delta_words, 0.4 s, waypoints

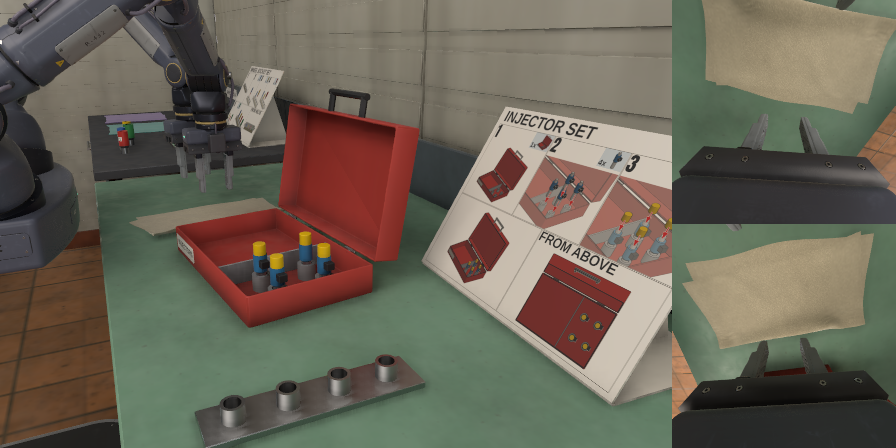R -258 295 1113, -1 100 0, 89 1 45, 45. L -333 294 1241, 1 100 0, -79 0 -61, 45. Base. Camera 382, 0 33 94, 100 1 0

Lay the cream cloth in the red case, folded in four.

R left 3 away 10 ccw 5 L right 4 down 1 near 8 cw 5 tipleft 1 B500500500
